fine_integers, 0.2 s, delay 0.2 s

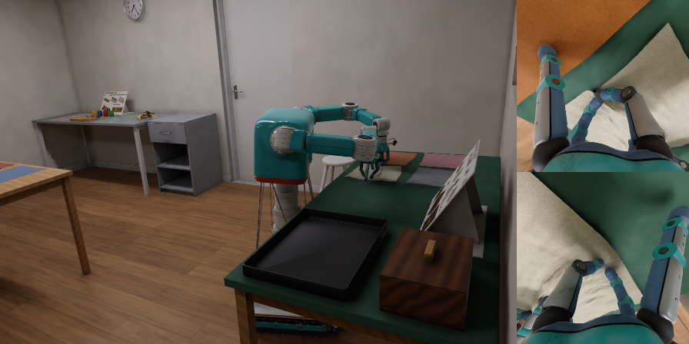R 412 1 13, 1 -1 -100, -97 23 -1, 7, tips 0 -7 124, 95 0 110, 0 14 123, -96 0 109. L 481 198 12, 0 0 -100, 97 -23 0, 0, tips 0 4 119, 81 0 120, 0 -9 118, -85 0 118. Base. Camera 293 -1873 635, -21 93 -29, 98 20 -8
41188,86,1334,-19409,24633,-185,708,0,-688,12368,9520,0,10953,0,1359,12319,-9579,0,10865,48061,19765,1168,24612,19520,-50,0,0,377,11900,8136,0,11977,0,-902,11760,-8497,0,11756,0,0,0

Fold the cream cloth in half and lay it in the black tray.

41096,131,1047,-19439,24654,-145,60,0,-741,12264,9662,0,10860,0,599,12319,-9610,0,10837,48007,19829,1010,24626,19534,-67,0,0,-2064,9904,8545,0,11690,0,2304,8954,-7978,0,12028,-18,1,-5
